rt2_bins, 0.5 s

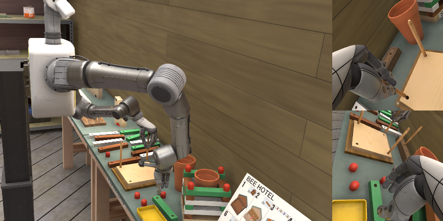R 446 -294 114, 0 0 -100, 42 91 0, 35, tips 14 25 134, 25 76 135, 6 76 135, -11 77 131. L 509 84 134, 0 0 -100, -87 50 0, 0, tips 17 -42 135, 25 -55 135, 6 -60 136, -11 -52 132. Camera -37 -1546 926, 34 88 -33, 94 -34 7

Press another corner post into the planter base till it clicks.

0 128 128 128 128 128 128 169 128 128 128 128 128 128 128 128 128 128 128 128 128 128 118 128 126 128 255 127 128 128 128 128 128 128 128 128 128 128 128
